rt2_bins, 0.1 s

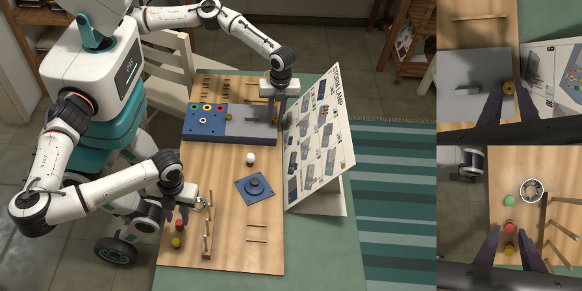R 370 -357 71, 0 0 -100, 100 -4 0, 37. L 608 90 73, 1 0 -100, 99 17 1, 26. Base. Camera 604 -866 1049, -13 63 -77, 98 19 -2

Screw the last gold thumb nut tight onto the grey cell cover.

0 128 128 128 128 128 128 182 128 128 128 128 128 85 220 128 128 128
